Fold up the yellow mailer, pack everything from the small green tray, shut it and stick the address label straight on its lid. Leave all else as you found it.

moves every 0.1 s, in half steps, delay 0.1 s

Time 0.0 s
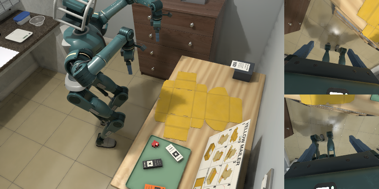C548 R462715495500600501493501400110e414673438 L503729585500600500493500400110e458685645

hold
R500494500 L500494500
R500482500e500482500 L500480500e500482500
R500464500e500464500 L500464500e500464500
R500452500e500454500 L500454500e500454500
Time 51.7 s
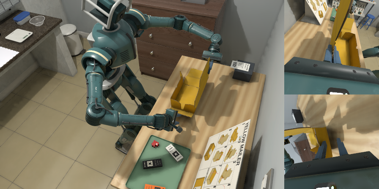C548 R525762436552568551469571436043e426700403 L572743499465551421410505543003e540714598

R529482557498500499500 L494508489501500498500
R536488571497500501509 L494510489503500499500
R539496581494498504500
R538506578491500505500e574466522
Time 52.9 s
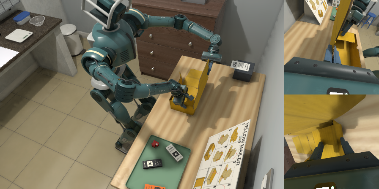C548 R540766464539591513460529413054e464682421 L571743497466552422410505543003e541713597

R508544488462502503500e545518536 L499510497503500499500
R508554488461502498493e540534529
R508556488470502493500
R505550489478502490486e520540513
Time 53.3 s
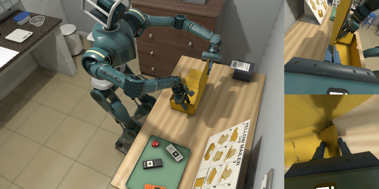C548 R541775462539591487458505409042e472687427 L571743497466552422410505543003e541713597

R498534486e504530500
R493520486498500499479
R492514483
R491506481501500503490
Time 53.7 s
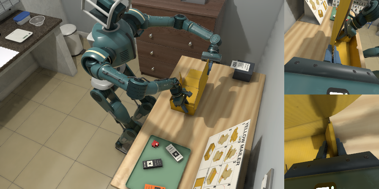C548 R541779460543588480457501410024e472690426 L571743497466552422410505543003e541713597

R491498481499500502490
R491492481498500504490
R493494486498500504490
R495498491499500502490
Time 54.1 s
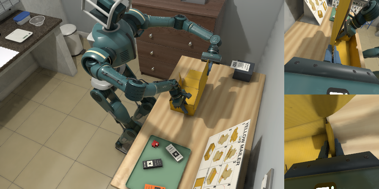C548 R540778457543588481458501409019e470689424 L571743496465550421410505543003e541714597

R496500494499500502491
R496500494499500502492
R498500495499500502492
R497500497499500502492
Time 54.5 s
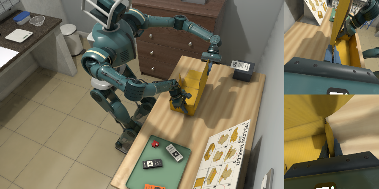C548 R540778457543588481458501409014e470689424 L571743496465550421410504543003e541714596

R499500497499500502493
R499500497499500502494
R498500499500500500494
R498500499500500500494
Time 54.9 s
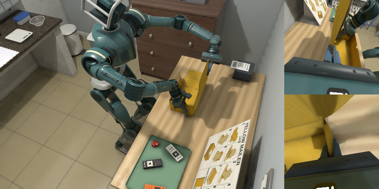C548 R540778456543588480458500409011e470689424 L571743496465550421410504543003e541714596

R498502499500500500494
R500500500502500501495
R500500500502500501495
hold
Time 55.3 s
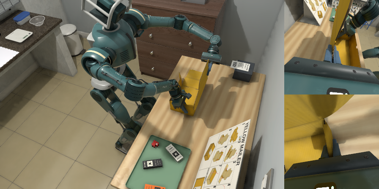C548 R539778456542588480457500410009e470689424 L571743496465551421410504543003e541713596

hold
R500508500
R500516500e496518494
R498520499e493530490
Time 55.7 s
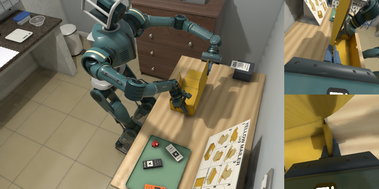C548 R540778456543588480457500410009e470690424 L570743496465551422410504543003e541713596

R497522497e496526494
R496522498e499518497
hold
hold
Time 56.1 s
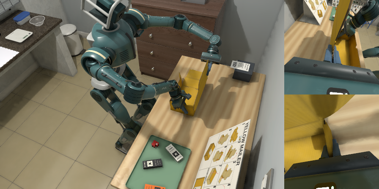C548 R540779456543588480457500410009e469693423 L570743496466552422410505543003e541713596

R497532497501500503508
R497540497
R497542497501500503508
R497548497
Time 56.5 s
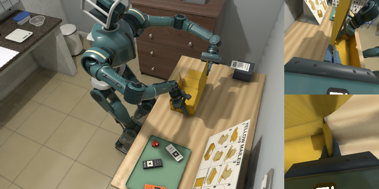C548 R540780456543588480457500410009e470694423 L570743496466552422410505543003e541713596

R497552497
R498556495
R498556495
hold
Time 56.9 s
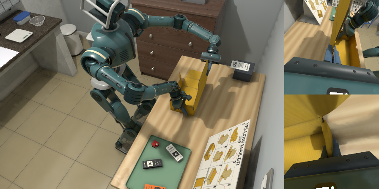C548 R539781457541589481457501410009e470694423 L570743496466552422410505543003e541713596

hold
R497548492496500494490
R496540489
R494534489
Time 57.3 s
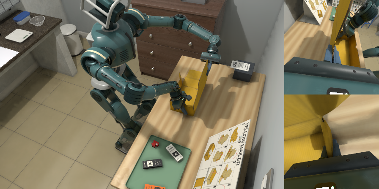C548 R539781457540590482457501410009e470694423 L570743496466552422410505543003e541713596

R492528488
R492526488
hold
hold
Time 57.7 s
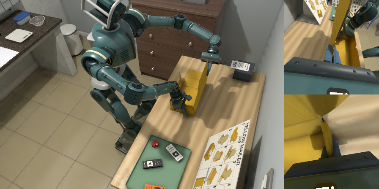C548 R539781457540590482457501410009e469694423 L570743496465552422410504543003e541713596

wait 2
R496532489496498494508
R499540493
R502546495
R504552495e511526509
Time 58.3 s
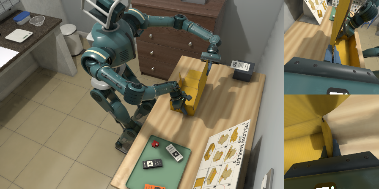C548 R539781457540590482457501410009e469694423 L570743496466552422410505543003e541713596

R504554495e509528509
R504554495496500494508
hold
hold
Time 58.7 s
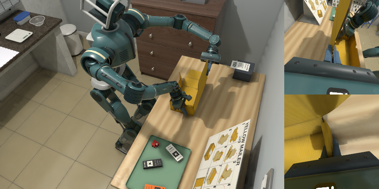C548 R539781457540590482457501410010e470694424 L570743496466552422410505543003e541713596

hold
hold
R501546492496500494490
R498540490
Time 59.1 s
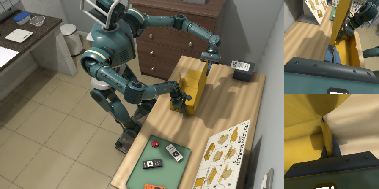C548 R539781457540590481457500410009e470694424 L570743496466552422410505543003e541713596

R494532489
R491526485
hold
hold
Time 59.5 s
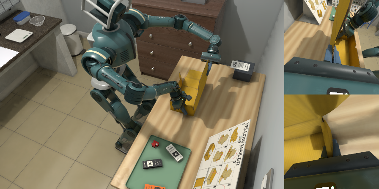C548 R539781457540590482457501410009e470694423 L570743496465552422410504543003e541713596

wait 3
R496532489496498494509
R499538493
R502546495
R505552498
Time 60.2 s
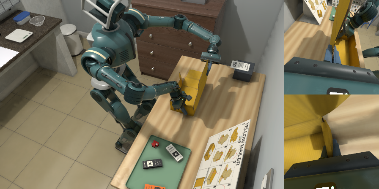C548 R539781457540590482457501410010e470694423 L570743496466552422410505543003e541713596

R505552498
R505552498
R505552498496500494509
hold
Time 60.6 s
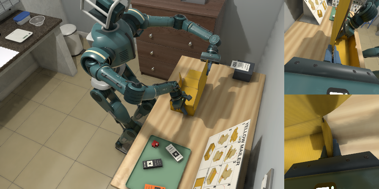C548 R539781457540590482457501410010e470694424 L570743496466552422410505543003e541713596

hold
hold
hold
hold
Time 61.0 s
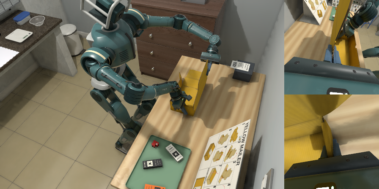C548 R539781457541590482457501410010e470694424 L570743496466552422410505543003e541713596

hold
hold
hold
hold
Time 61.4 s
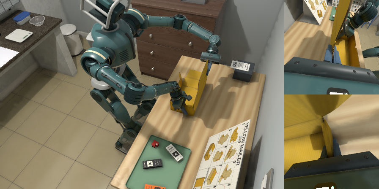C548 R539781457540590482457501410010e470694424 L570743496466552422410505543003e541713596

hold
hold
hold
hold
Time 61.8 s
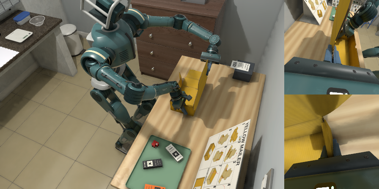C548 R539781457540590482457501410010e470694424 L570743496466552422410505543003e541713596

hold
hold
R505550498496500494490
R503534497 L512508503
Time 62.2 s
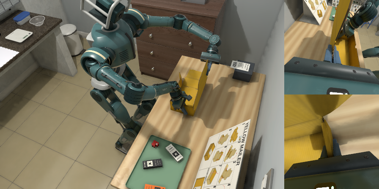C548 R539781457540590482457501410010e470694424 L570743496466552422410505543003e541713596

R501518498 L512506503501500498512
R502514501
L507502503
hold
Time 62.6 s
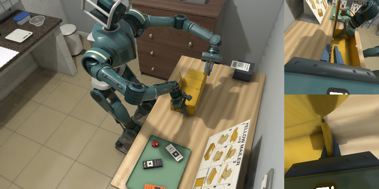C548 R539781457540590482458500409009e469694423 L571743497466553422410505543015e541713597

L503500499501500498515
hold
hold
hold
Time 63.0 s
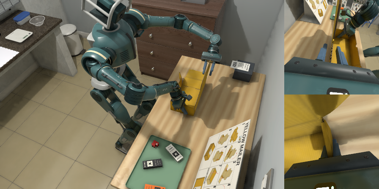C548 R539781457540590482458500409009e469694423 L571743497466553422410506543030e541713597

L503500503
L513488521
L526472540
L538458558
L542456569501498503496
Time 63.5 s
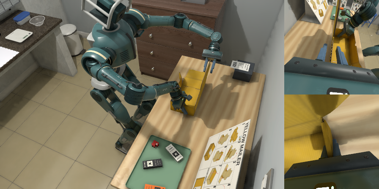C548 R539781457540590482458500409009e469694423 L575738503466553422410506543030e541710600

L539474565505488513500
L531496553507476525491
L519522537510468533500e489502535
L511542525512462538494e490506533
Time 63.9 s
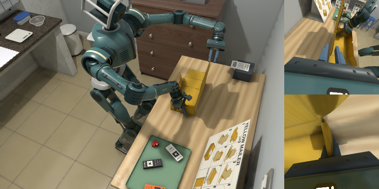C548 R539781457540590482458500409009e469694423 L582734516470552420405493531019e539709607

L508548517513458541500
L508552517514458543495
L508552517514458541500
L509552515513458541500
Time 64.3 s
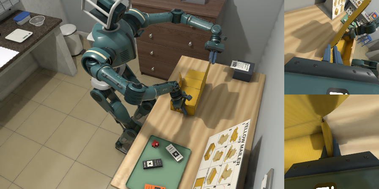C548 R539781457540590482458500409009e469694423 L584744520479552417408462500006e536711613

L510552511513460541500
L510550507512462538500
L506530501507476523500
L503512499503492508503e496520498
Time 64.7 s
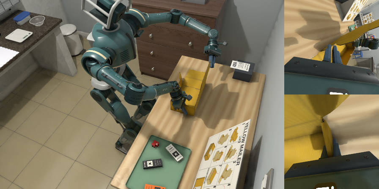C548 R539781457540590482458500409009e469694423 L585754522488554417426439472006e535713615

L501502498502498501503e493534497
L501504498500500500500e491538496
Le492536494
Le491536491
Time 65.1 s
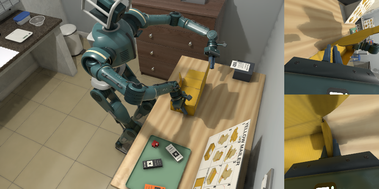C548 R539781457540590482458500409009e469694423 L585755522488554417427438470009e533721614

L500500500e491536490
L500500500500500500503e492536488
L501502498500500500503e491536485
L502500496500500500503e491536481
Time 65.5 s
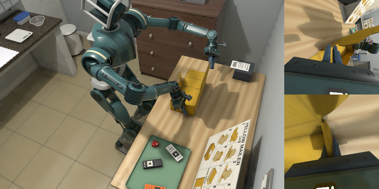C548 R539781457540590482458500409009e469694423 L585755522488554417427438470012e531728612

L503510497504494506489e489538480
L508534492507478523500e490532483
L513554486511464535500
L517562477513458541500
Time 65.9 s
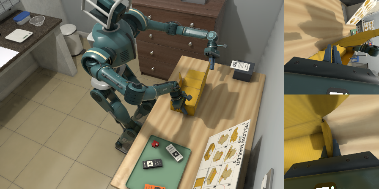C548 R539781457540590482458500409009e469694423 L586759521491556418438432461000e529735608

L511562465512460538500
L493560447510470531500
L473548447507478518500
L453528468505488504500
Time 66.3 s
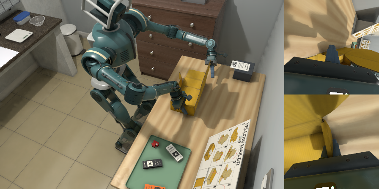C548 R539781457540590482458500409009e469694423 L586772512496561421470424443000e529739602

L435510493506492496500
L427500507508490488500
L424498503513488480500
L429498484520488474500
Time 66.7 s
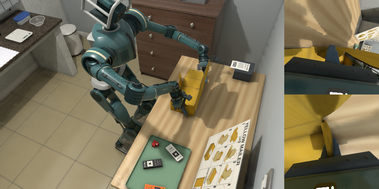C548 R539781457540590482459500409009e469694423 L573774511507565424471429436000e524739614

R500516496496504494500 L440498458525486468500
L460498438530486463500
L484500432531488464500
L507500435526492470500
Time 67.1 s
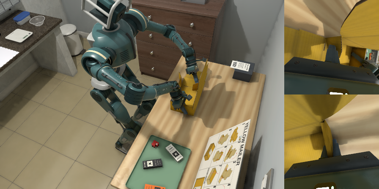C548 R539781457540590482458500409009e470694423 L562774502531574440463452421000e526742604

L517502451519494478500
L513502475
hold
hold
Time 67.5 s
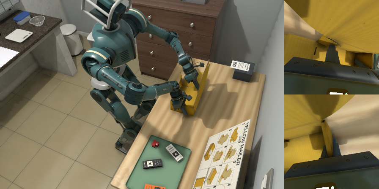C548 R539781457539590481457500410009e470694423 L564774494543575450461466415000e528743594

L496500520491504511500
L491498544484506521500
L496496557485510528500
L503490558492512532500
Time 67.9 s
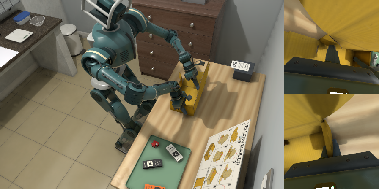C548 R539781457540590482458500409009e470694423 L562773500534575443462456419000e526741605

L501482557503514532500e509456548
L486472555511516529500e514454532
L459466554520516524500e513460525
L433464551526514520500
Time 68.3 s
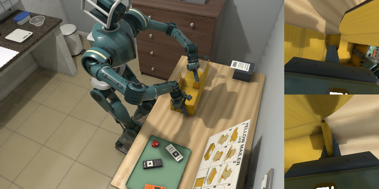C548 R539781457540590482458500409009e470694423 L560768512511582443464450421000e529732613

L422466548528514517500
L418470547528514517500
L412486540523510517500
L407504531519508515500
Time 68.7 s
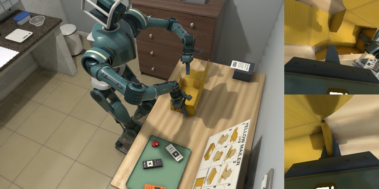C548 R539781457540590482458500409009e470694423 L543761522495591460461461417000e530727616

L417530520514508513500
L437552514511506509500
L468564508
L501560503
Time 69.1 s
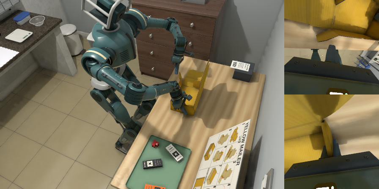C548 R539781457540590482458500409009e470694423 L527769526486594469460466415000e527731617

L540536504
L567510506
L579496494
L577494475
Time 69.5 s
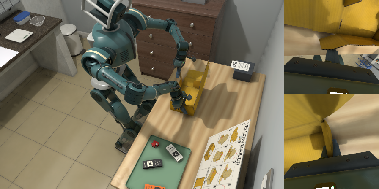C548 R539781457540590482458500409009e470694423 L537775527486594469460466415000e528731616

L559494450e527498440
L535494430
L502496422
L473500427
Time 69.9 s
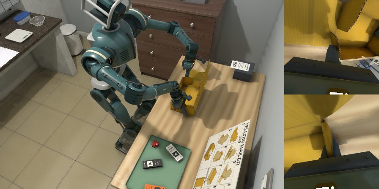C548 R539781457539590481457500410009e470694423 L547773516485594469460466415000e533732602

L456502446
L452504470
L468504488
L488502497
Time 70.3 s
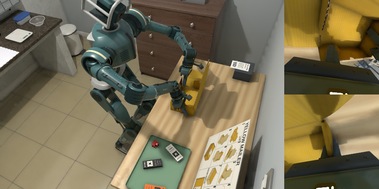C548 R539781457540590482458500409009e470694423 L538774506486594469460466415000e533734596

L498502499
hold
hold
L527500514
L554498531497500501500
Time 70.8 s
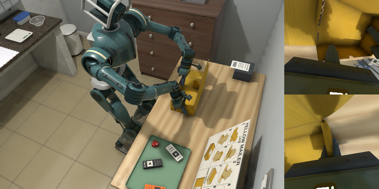C548 R539781457540590482458500409009e470694423 L538774506486594469460466415000e533734597

L566494553487496499500
L565490570477494497500
L572480574474494495500
L578472565473492497500
